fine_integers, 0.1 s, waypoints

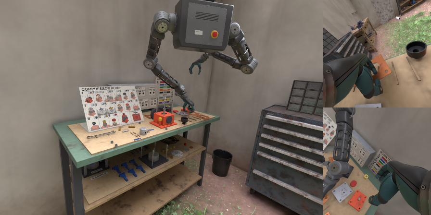R 365 -157 404, -1 0 -100, 65 76 0, 60, tips 15 9 124, 21 84 126, 4 85 125, -12 85 122. L 194 -63 61, -2 2 -100, 66 75 0, 9, tips 17 -30 106, 18 -63 108, 6 -44 69, -10 -41 61. Base. Camera -1058 456 425, 95 -21 -24, -20 -98 6
36451,-15728,40389,-10790,-29423,-18,5990,1494,948,12449,2099,8423,12559,408,8453,12534,-1240,8527,12168,19368,-6262,6136,-10919,-29191,-162,851,1707,-3028,10573,1757,-6334,10841,647,-4423,6870,-1025,-4074,6135,0,0,0

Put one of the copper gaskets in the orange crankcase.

36397,-15775,40362,-10788,-29420,-18,5988,1513,909,12433,2096,8484,12556,406,8462,12533,-1243,8511,12167,19342,-6291,6162,-10983,-29165,-210,455,1725,-3221,10473,1817,-5796,10578,647,-4426,6884,-1027,-4072,6145,-1,-4,-2
